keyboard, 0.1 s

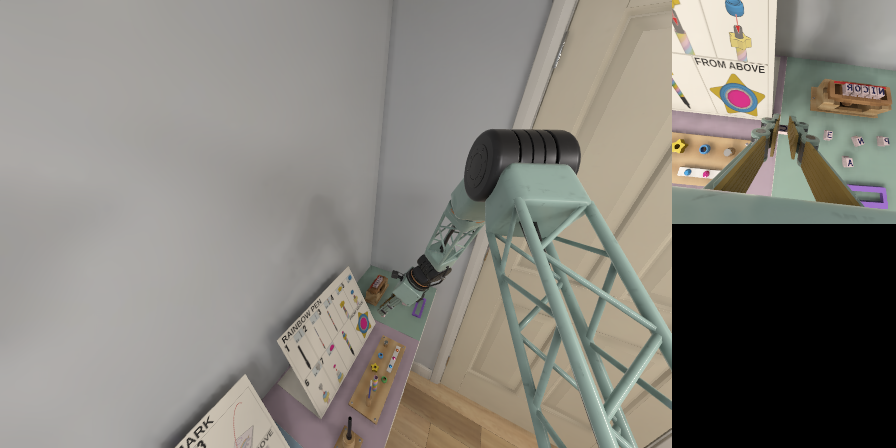R 212 782 717, -38 89 25, 55 0 83, 17. Base. Camera 863, 0 45 89, 100 0 0

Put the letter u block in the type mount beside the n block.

> d1 r10 w7 e3 l2 x17
